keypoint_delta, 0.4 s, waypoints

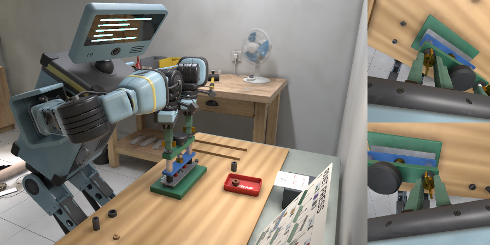R -50 401 919, 0 100 -1, -12 -1 -99, 20. L 17 401 1052, 1 100 -1, -12 0 -99, 20. Base. Camera 1390, 0 33 94, 100 1 0

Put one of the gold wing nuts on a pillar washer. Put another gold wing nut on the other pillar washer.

R500509500498500481502500520 L500509500503500520498500481
